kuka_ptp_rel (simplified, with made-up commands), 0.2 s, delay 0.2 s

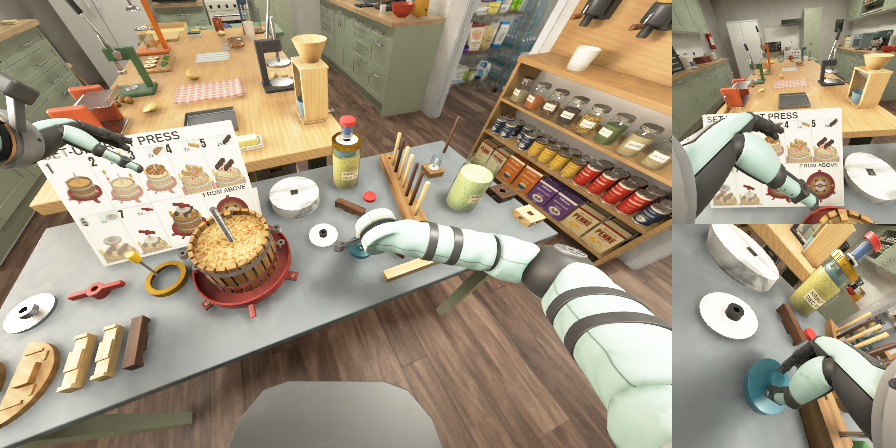R joints 62 39 -65 108 59 -102 111, 506 -70 30, 0 0 -100, 100 -2 0, 10, tips 13 23 104, 14 54 105, 5 37 56. L joints 12 95 17 123 93 -75 118, 490 355 319, 41 -49 -76, -76 -64 0, 81, tips 13 10 103, 18 -89 104, 3 -89 105. Torso joints 222. Base. Head 0 42. Camera 154 1 540, 63 0 -77, 0 -100 0

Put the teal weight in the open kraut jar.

R: PTP_REL {A1 2.59, A2 1.38, A3 2.40, A4 2.21, A5 5.79, A6 -4.08, A7 1.19}
R: GRIP(0.0)
R: SET_middle({middle_x 0.0, middle_y 0.0, middle_z -1.5})
